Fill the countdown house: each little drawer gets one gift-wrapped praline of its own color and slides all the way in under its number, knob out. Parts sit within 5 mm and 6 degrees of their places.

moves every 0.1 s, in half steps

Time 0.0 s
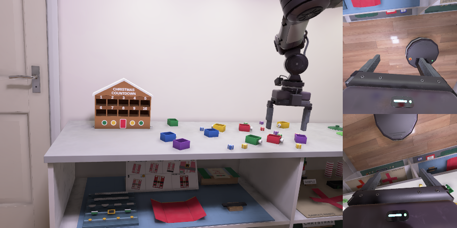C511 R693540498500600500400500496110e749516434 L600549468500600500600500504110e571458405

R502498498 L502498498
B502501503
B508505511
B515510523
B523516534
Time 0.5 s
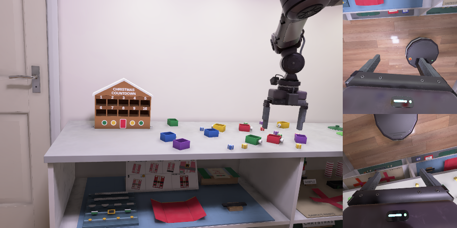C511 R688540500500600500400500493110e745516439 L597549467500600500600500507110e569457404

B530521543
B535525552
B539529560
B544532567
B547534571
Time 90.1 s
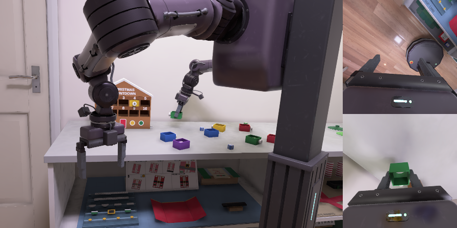C511 R512573616469595505486500401048e592491570 L458576421500600500568500573110e482484355

R511500476500444500500
R509498475500444500500
R510500473500442500500
R510500473500442500500
R511500476500444500500
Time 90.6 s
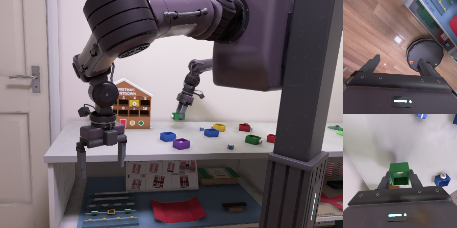C511 R514574610471595488540500408048e588489571 L458576421500600500568500573110e482484355

R511500476500444500500
R510502473500442500500
R510502473500442500500e451478491
R512504474500444500500e453474492
R511502478500448500500e453478488
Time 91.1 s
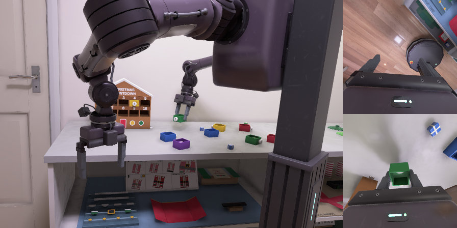C511 R517575603482595475582500443048e577484569 L457576421500600500568500573110e482484355

R509502479500452500500e456482486
R510502484502464500500e469490491
R509500488500476500500e478496489
hold
R503500497500498500500
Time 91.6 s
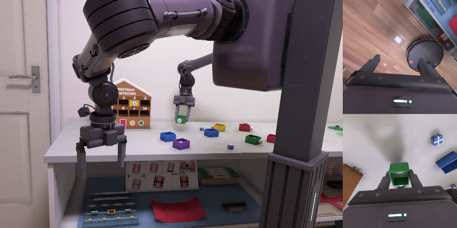C511 R518576600490595470595500469048e571481568 L457576421500600500568500573110e482484355

hold
hold
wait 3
R505500495
hold
hold
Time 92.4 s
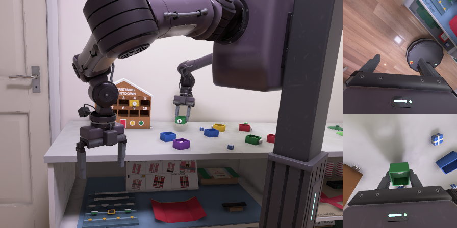C511 R518576600490595471595500469048e572481568 L457576421500600500568500573110e482484355

hold
R502516492
R499536485500498500500
R501546488
R501542494
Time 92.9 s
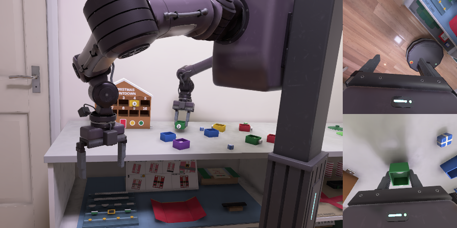C511 R518584598491595470595500470048e569485566 L457576421500600500568500573110e482484355

R501530496
R503516497502500500512
R505506497
R505500497
hold
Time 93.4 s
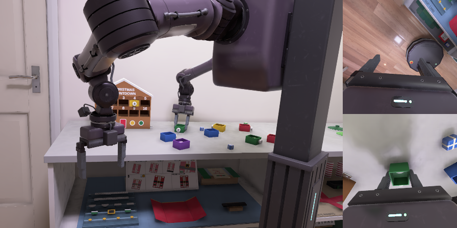C511 R517588598490595471595500470048e567488564 L458576421500600500568500573110e482484355

hold
hold
hold
hold
R503482497
R503464497
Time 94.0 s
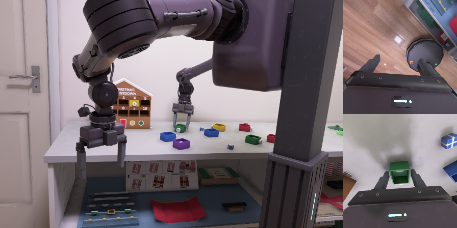C511 R517585598491595471595500470060e568487565 L457576421500600500568500573110e482484355

R504454499
R506454499500500500476
R514458501502496500500
R528468504506492501500
R548478512514486501500
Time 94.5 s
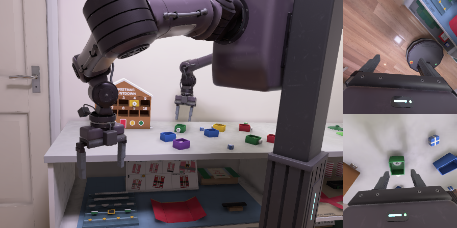C511 R521575599491596474597502475053e577479570 L457576421500600500568500573110e482484355

R568490519520478500500
R579498521523474499500
R583502524523472497500
R579508523521472496500
R569512521519474496500
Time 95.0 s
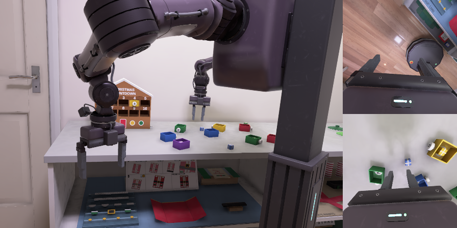C511 R542576605498600494600502500036e599474574 L458576421500600500568500573110e482484355

R552510515515482495500
R533506509509490498500
R516504503504496499500
hold
hold
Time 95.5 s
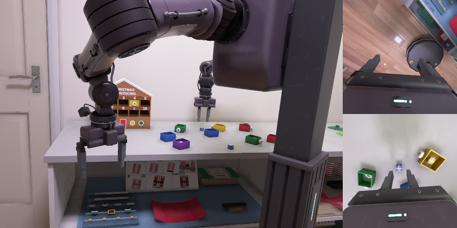C511 R548577607500600500600500507036e606474574 L458576421500600500568500573110e482484355

R502498498
hold
hold
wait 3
R500498502
hold
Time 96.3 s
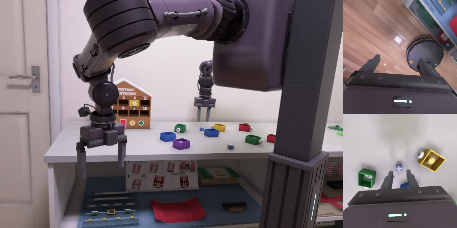C511 R548577608500600500600500507036e605474574 L458576421500600500568500573110e482484355

hold
hold
R498518500500504500500
R495538503500510500500
R498546502
R500544500500502500481
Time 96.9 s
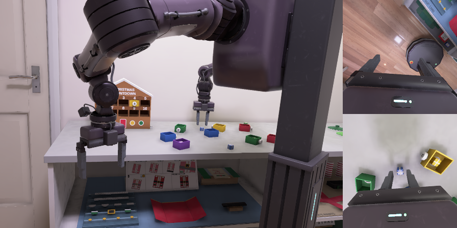C511 R547583608500600500600500503036e602477574 L458576421500600500568500573110e482484355

R502532498
R500516498
R502504498
R502500498
hold
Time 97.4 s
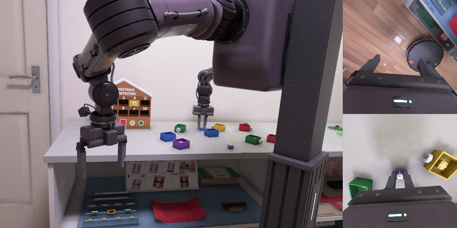C511 R547589608500600500600500503020e600480573 L458576421500600500568500573110e482484355

hold
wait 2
R500482498
R502464498
R506454491500496500500
R510450480500490500500e524470501
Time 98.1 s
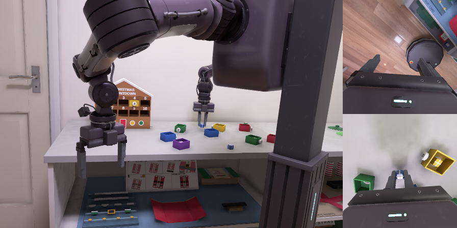C511 R547584608500600500600500503020e603477574 L457576421500600500568500573110e482484355

R516452465500482500500
R524462448500474500500
R528480438500470500500
R528494436500468500500
R528502438498470500500
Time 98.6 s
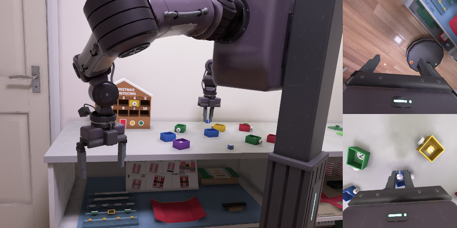C511 R553575593500600500596500528020e616471572 L458576421500600500568500573110e482484355

R524504444498472500500
R518506457500478500500
R512504472500488500500
R507502487
hold
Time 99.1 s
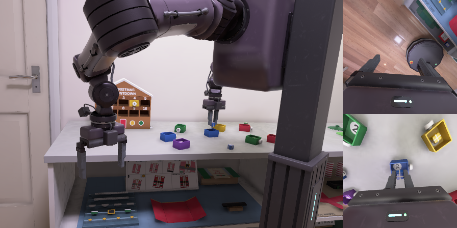C511 R558576584500600500590500544020e621472571 L458576421500600500568500573110e482484355

hold
hold
R500498498500498500500
hold
hold
hold
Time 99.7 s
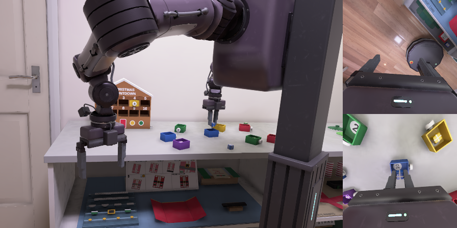C511 R557576584500600500590500544020e621472571 L458576421500600500568500573110e482484355

R499518506500502502500
R496538511500504502500
R498546508500504500500
R500544502
R502530500e483504504
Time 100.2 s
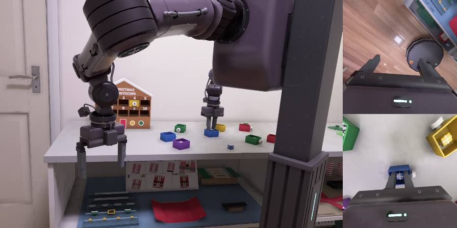C511 R557586585500600499591500542020e617475572 L457576421500600500568500573110e482484355

R500516498500500500506e487498503
hold
R502502498
hold
hold
hold
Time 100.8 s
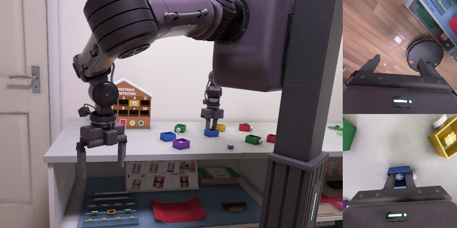C511 R557588585500600499591500542026e616475572 L458576421500600500568500573110e482485355

R500482498
R502464498
R502454500
R504454501502500500510
R510460508502498502500
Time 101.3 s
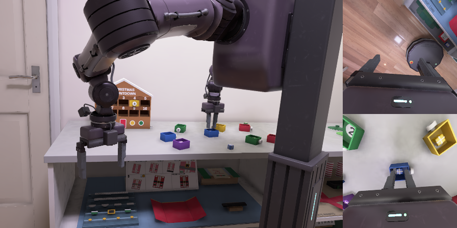C511 R557579585500600500591500542026e619472571 L458576421500600500568500573110e482485355

R522468521503496503500
R541476539507494506500
R560484556510492508500
R570488566512492511500
R573490569512490511500
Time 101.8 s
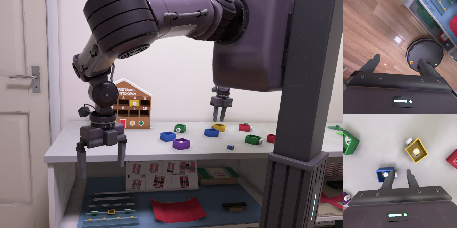C511 R567573596494600506588502547036e634471565 L457576421500600500568500573110e482485355

R573492569514490511500
R571494569514490511500
R571494570514490511500
R573496571514490511500
R575500569514490509500
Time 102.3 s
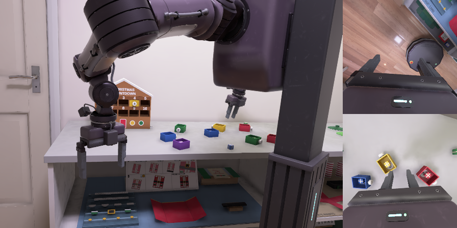C511 R589572618481596518582505557036e648471556 L458576421500600500568500573110e482484355

R573500571516490510500
R571502570516490510500
R573504569516492510500
R571506569516492510500
R569508568514490509500
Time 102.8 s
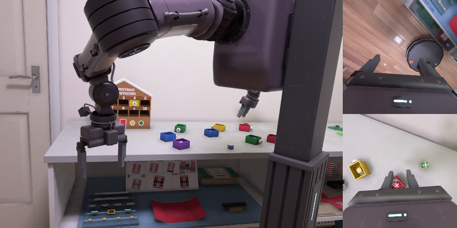C511 R609573638470591530576504565036e650471554 L458576421500600500568500573110e482484355

R568508566515492507500
R563508561515494507500
R544506542511494504500
R526504524507496504500
R512500509
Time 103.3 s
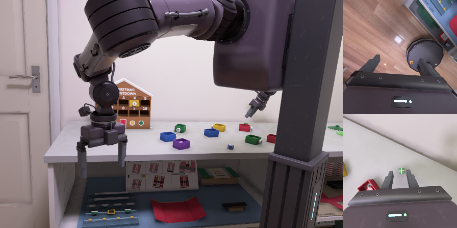C511 R623576652463585537571501570036e643474560 L458575421500600500568500573110e482484355

hold
hold
hold
hold
hold
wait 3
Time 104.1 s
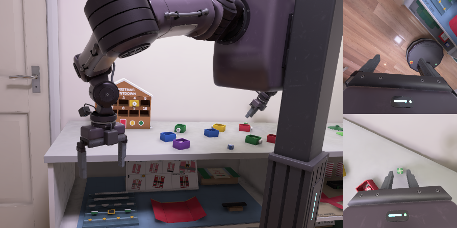C511 R624576652463585537571501570036e643475560 L458575421500600500568500573110e482484355

R490516508
R482536517502502498500
R483546513
R493542505500500500481
R498530498
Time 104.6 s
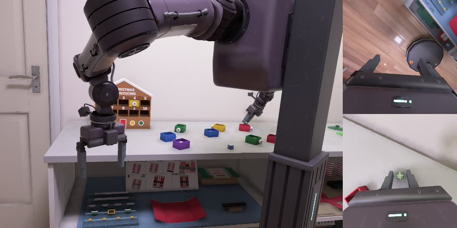C511 R621586656463585538572500570036e635482564 L458576421500600500568500573110e482484355

R501516496
hold
R500498498
hold
hold
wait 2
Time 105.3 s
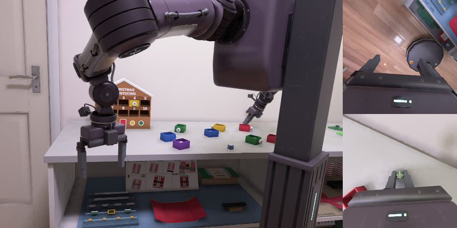C511 R621587655463585538572500570020e633484564 L458576421500600500568500573110e482484355

R500480498
R498462498
R490452492
R475450482500496500500
R451452469500492500500
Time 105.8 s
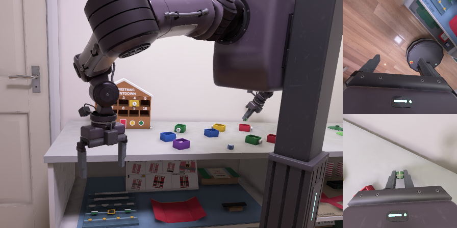C511 R618578654463585538571500570020e640476562 L458575421500600500568500573110e482484355

R430460456498490498500
R419472450498488498500
R415484449498488500500
R413490448498488500500
R413490448500486500500
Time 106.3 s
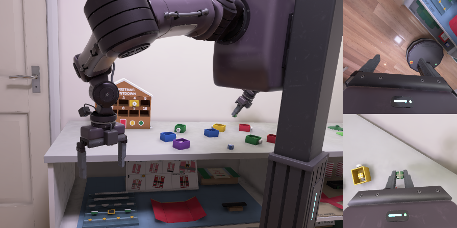C511 R596572641460586533563500578020e646472557 L458576421500600500568500573110e481484355

R413492448500486500500
R413494448500488500500
R413496447500488500500
R413496448500488502500
R413498448498488502500
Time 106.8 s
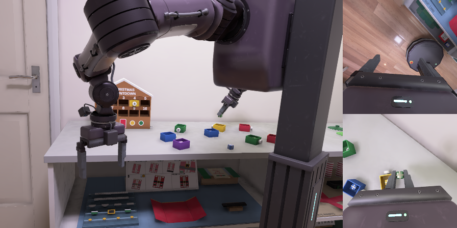C511 R572571627456586528553500585020e645472559 L458576421500600500568500573110e482484355

R413500448500486500500e471500522
R413500447500486500500e466500525
R413500447500488502500e462498526
R415502449500488502500e458504524
R415504449500488500500e454506525
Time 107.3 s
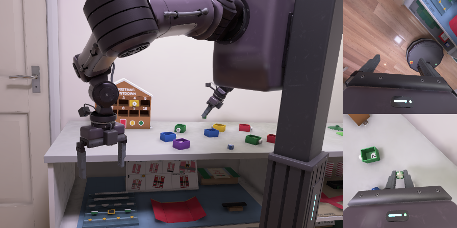C511 R547571613453585522542500591020e635472565 L458576421500600500568500573110e482484355

R415508447500488500500e447506526
R415504449502486502500e444506525
R419506450502488502500
R428506456500490502500
R448504468500492502500
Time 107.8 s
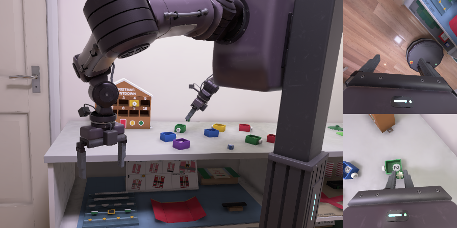C511 R524574600450585516532500595020e621474571 L458576421500600500568500573110e482484355

R468504479
R486502489500498500500
R498498498
hold
hold
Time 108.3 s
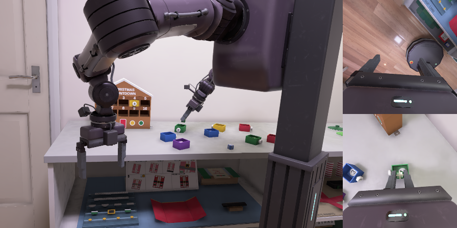C511 R519574597450585515529500596020e617475572 L458576421500600500568500573110e482484355

hold
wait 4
R504500499
hold
hold
hold
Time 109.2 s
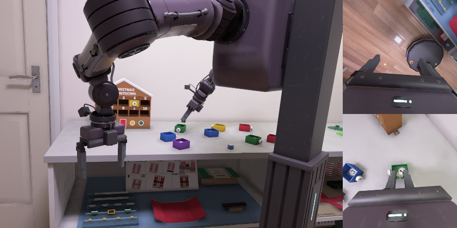C511 R520574597450585515530500596020e617475572 L458576421500600500568500573110e482484355

R493506503502500500500
R485514503
R485524503
R489532504
R495534503
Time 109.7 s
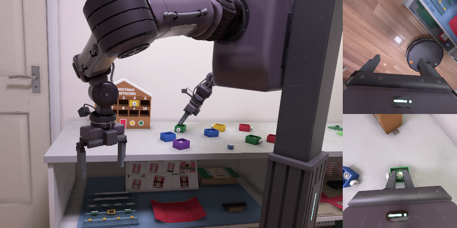C511 R516581598450585516530500596020e612478572 L457576421500600500568500573110e482484355

R500534498
R502526498
R502516498500498500506
hold
hold
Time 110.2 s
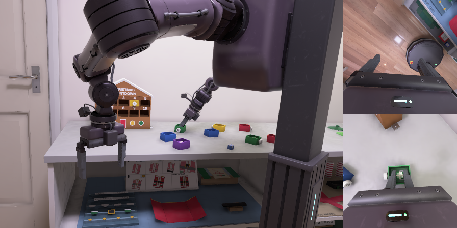C511 R516586598449585515529500596020e610481573 L458576421500600500568500573110e482484355

hold
hold
hold
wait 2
R502484498
R502466498
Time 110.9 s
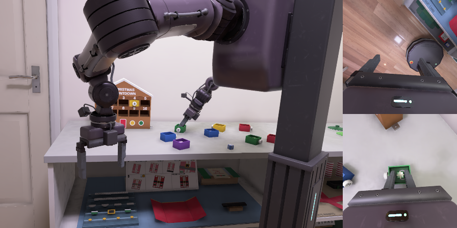C511 R516586598450585515529500596026e610480572 L458576421500600500568500573110e482484355

R502456500
R502454498500500500512e512474501
R513458499500496498500
R528466496500490498500
R553478491501480496500
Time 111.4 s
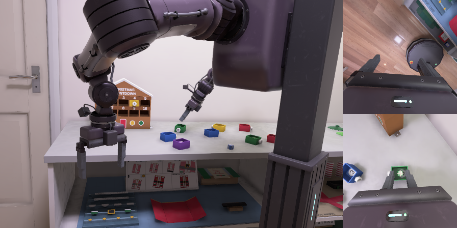C511 R519574598450585514525499597038e617474572 L457576421500600500568500573110e482484355

R574486489500472492500
R585492488500466492500
R589498486499464494500
R591502485499464494500
R591504485499464494500
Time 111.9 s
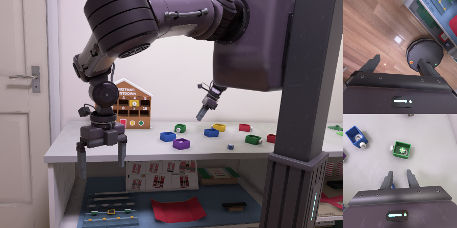C511 R542572594453588499494498600038e632471566 L458576421500600500568500573110e482484355

R591508485499462496500
R589512486498462498500
R585516488498466500500
R579518486498468500500
R557514490498476500500
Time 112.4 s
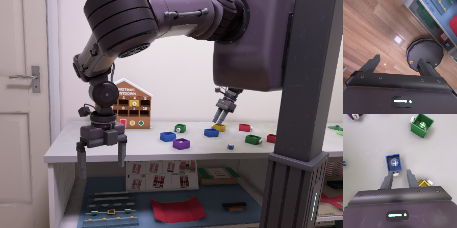C511 R564575591458589484464499593038e642472560 L458576421500600500568500573110e482484355

R534508493500486500500
R517502498500494500500
R504500499
hold
hold
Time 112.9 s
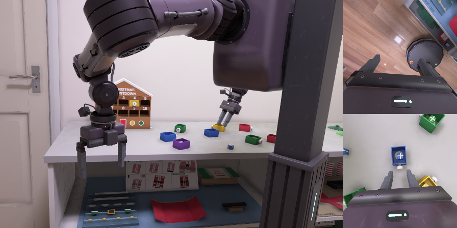C511 R570577590459589479455500589038e643472560 L458576421500600500568500573110e481484355

hold
hold
hold
R498498498
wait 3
R493516494
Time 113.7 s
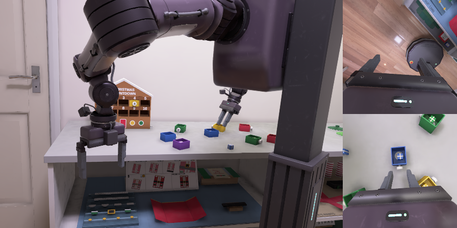C511 R570577590459589480455500589038e643472560 L458576421500600500568500573110e482484355

R484536490500502500500
R484546488
R486544491500500500475
R491530492
R495516495
